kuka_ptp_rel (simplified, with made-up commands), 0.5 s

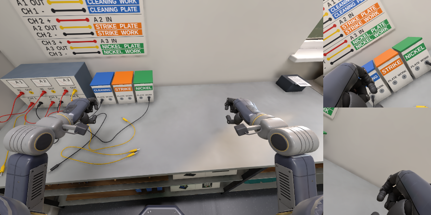R joints 85 31 -65 129 41 -69 9, 470 -276 177, 48 16 -86, 88 0 48, 10, tips 17 29 106, 18 65 108, 7 44 74, -10 40 66, -21 39 60. L joints 85 32 -65 129 41 -68 10, 471 266 180, 47 -15 -87, -88 0 -48, 10, tips 17 -29 106, 18 -65 108, 7 -44 74, -10 -40 66, -21 -39 60. Torso joints 498. Base. Head 0 46. Camera 113 -7 581, 70 0 -72, 0 -100 -1

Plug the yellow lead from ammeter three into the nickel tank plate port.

R: PTP_REL {A1 0.73, A2 -0.17, A3 0.09, A4 -0.30, A5 0.88, A6 0.22, A7 -0.79}
R: GRIP(10.1)
L: PTP_REL {A1 -0.56, A2 0.11, A3 -0.08, A4 0.48, A5 -0.78, A6 -0.33, A7 0.73}
L: GRIP(10.7)
SET_base({forward -8.1, left 127.4, turn_left 6.22})
